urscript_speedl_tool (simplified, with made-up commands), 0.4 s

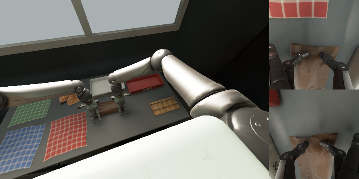R -119 706 362, 0 100 1, 31 1 -95, 28, tips 0 -24 145, 23 103 129, 0 22 146, -23 102 129. L -317 707 303, 0 100 0, -31 0 95, 28, tips 0 24 144, 23 -103 129, 0 -22 146, -23 -101 131. Base. Head -18 54. Camera 1545, 0 81 59, 100 0 0

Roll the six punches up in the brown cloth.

right: speedl(in_tool([0.001, -0.001, 0.003, 0.00, 0.00, 0.00]), a=5)
right: rq_move(196)
right: set_thumb([0.000, 0.000, 0.000])
right: set_index([0.000, 0.000, 0.000])
right: set_middle([0.000, 0.000, 0.000])
right: set_ring([0.000, 0.000, 0.000])
left: speedl(in_tool([0.000, 0.001, -0.001, 0.00, 0.00, 0.00]), a=5)
left: rq_move(213)
left: set_thumb([0.000, -0.012, -0.003])
left: set_index([0.000, 0.006, 0.003])
left: set_middle([0.000, 0.021, -0.006])
left: set_ring([0.000, 0.006, 0.003])
set_base([0.000, 0.000, 0.000])
set_head([0.00, 0.00])
